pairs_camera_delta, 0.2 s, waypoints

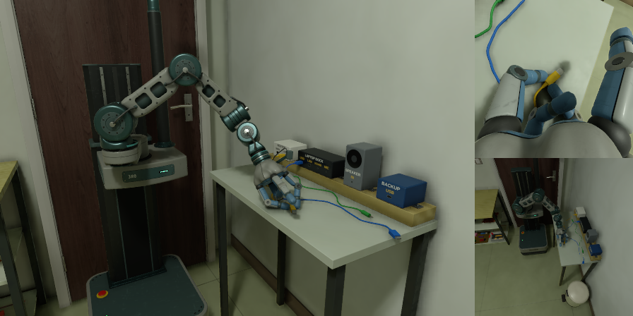R 150 152 954, 44 87 -23, -90 42 -12, 8, tips 0 -29 157, 118 0 143, 0 -3 146, 24 0 99. Base. Camera 421, -1 -96 -28

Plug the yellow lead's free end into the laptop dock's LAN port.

position x=-2 y=+2 z=+0 rotation rx=+0.0 ry=-0.1 rz=+0.6 grip=-8 thumb thumb_x=+0 thumb_y=+11 thumb_z=-5 index index_x=+0 index_y=+0 index_z=+0 middle middle_x=+0 middle_y=-5 middle_z=-3 ring ring_x=+0 ring_y=+0 ring_z=+0 | base forward=+0 left=+0 turn_left=+0.0
